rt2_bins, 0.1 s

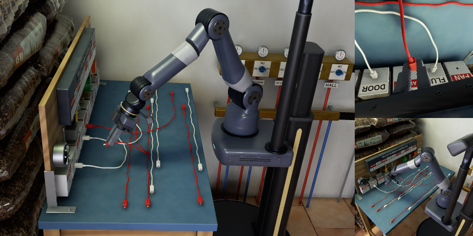R 583 264 106, 48 17 -86, -33 94 0, 13. Base. Camera 448 1558 900, -7 -88 -47, -100 4 6

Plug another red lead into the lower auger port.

0 138 126 123 128 128 114 255 128 128 128
